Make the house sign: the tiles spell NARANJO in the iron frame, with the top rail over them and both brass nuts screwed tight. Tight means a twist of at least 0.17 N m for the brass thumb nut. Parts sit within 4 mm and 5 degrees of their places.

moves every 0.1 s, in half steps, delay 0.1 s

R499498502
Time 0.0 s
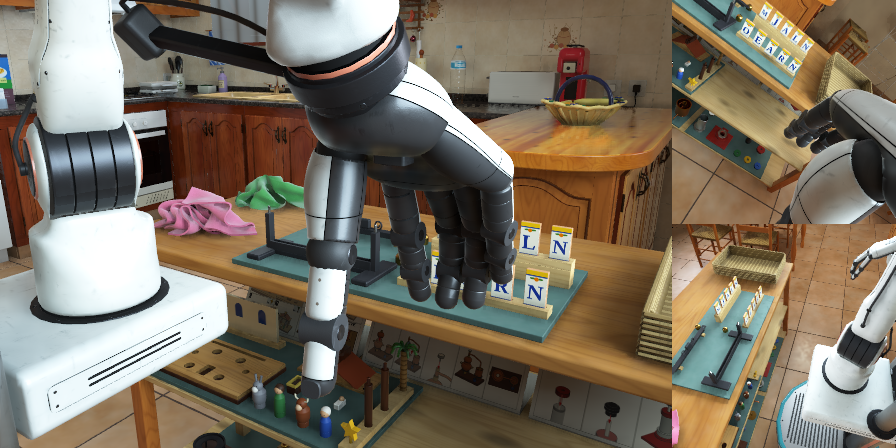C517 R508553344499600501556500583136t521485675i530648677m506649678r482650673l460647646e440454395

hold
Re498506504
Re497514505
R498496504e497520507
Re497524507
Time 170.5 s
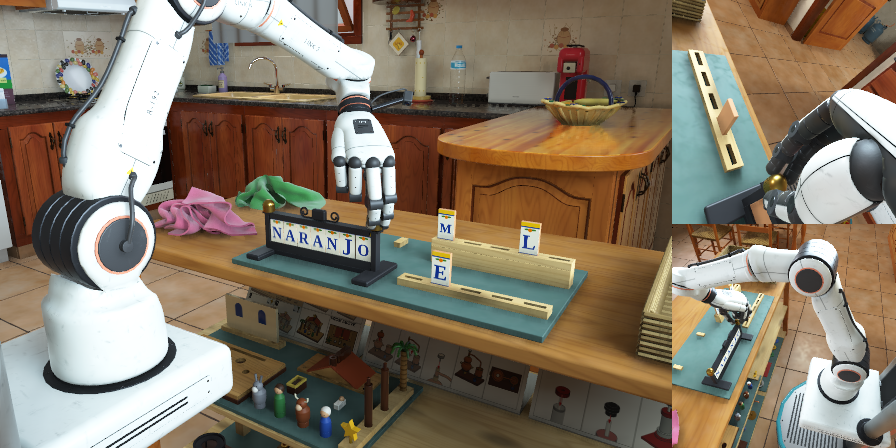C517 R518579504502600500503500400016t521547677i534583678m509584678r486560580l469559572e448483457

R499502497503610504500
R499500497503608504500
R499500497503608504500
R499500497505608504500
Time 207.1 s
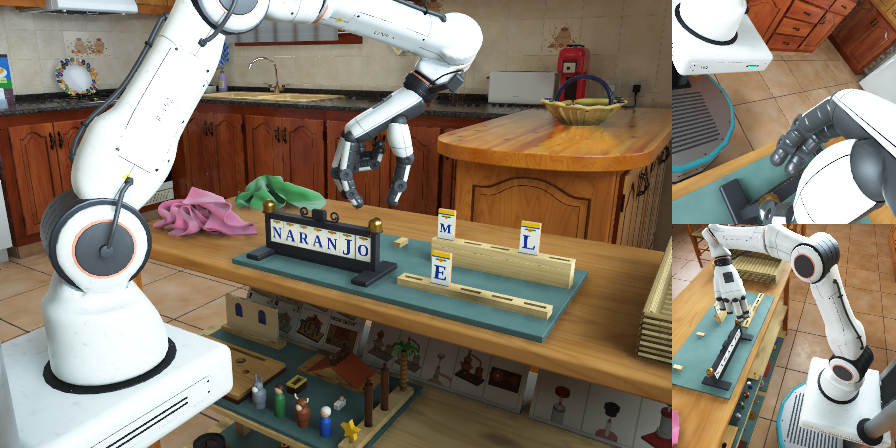C517 R517566496501600501400501500040t521536677i534597678m509597678r486557594l470555585e463486448

R485458435
R489472455
R495486478
R497496492
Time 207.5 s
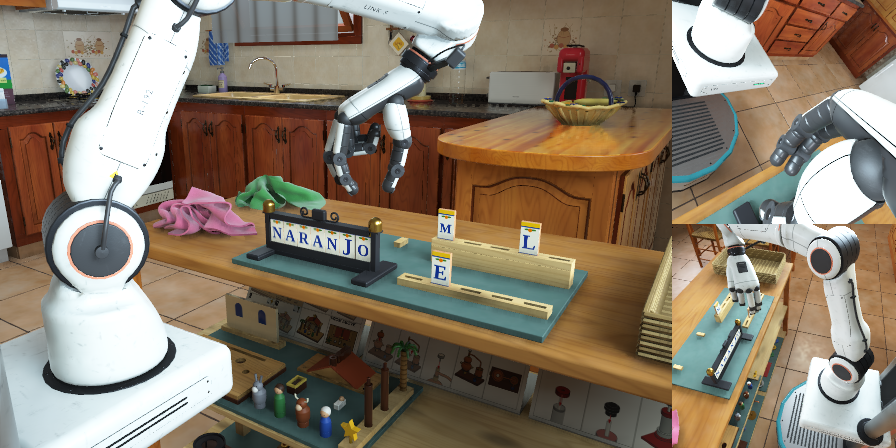C517 R514558484501600501400501500040t521536677i534597678m509597678r486557594l470555585e456481441

hold
hold
hold
hold
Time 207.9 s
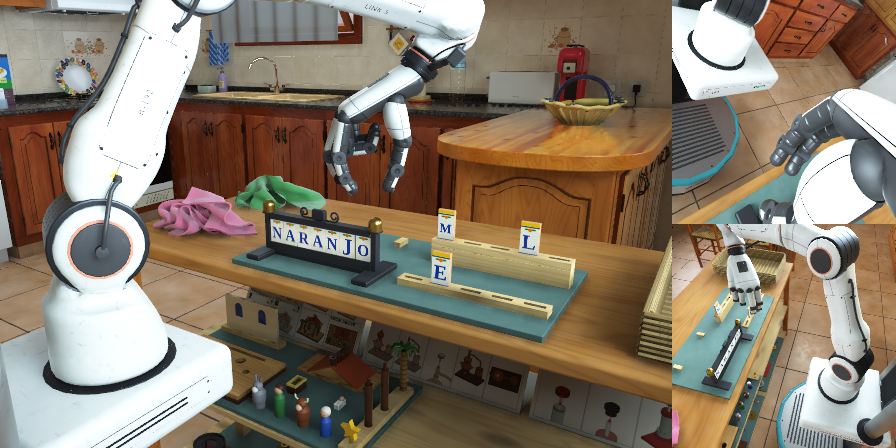C517 R514558484500600500400500500040t521536677i534597678m509597678r486557594l470555585e456481441

hold
hold
hold
hold
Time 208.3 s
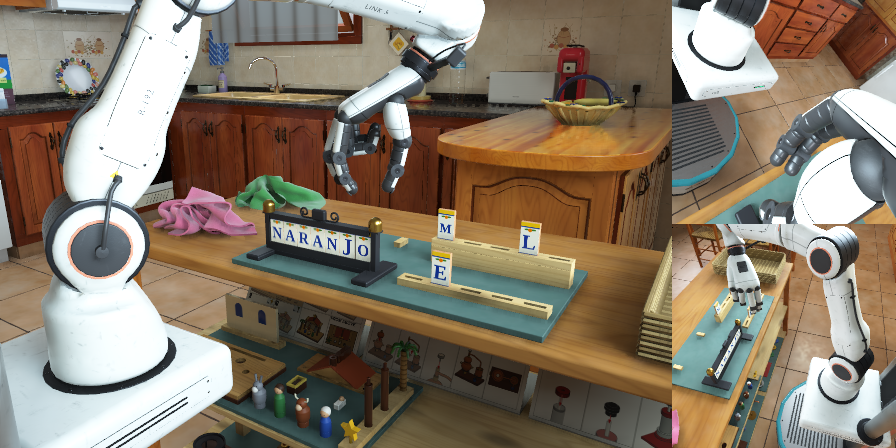C517 R514558484500600500400500500040t521536677i534597678m509597678r486557594l470555585e456481441

hold
hold
hold
hold
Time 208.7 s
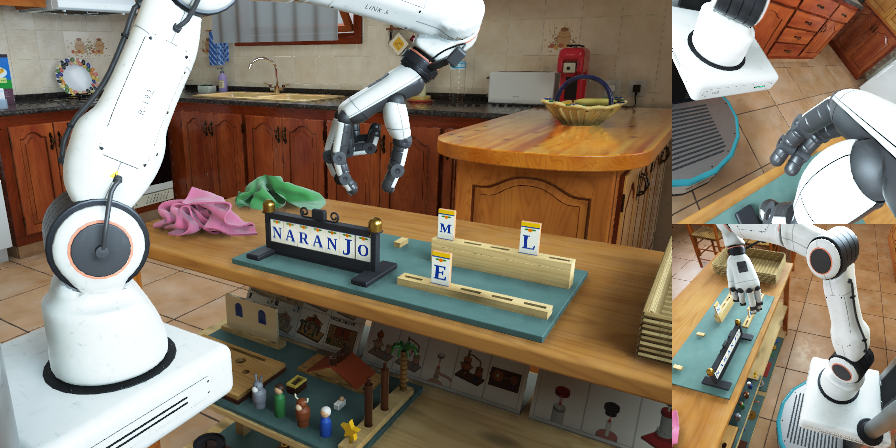C517 R514558484500600500400500500040t521536677i534597678m509597678r486557594l470555585e456481441

done
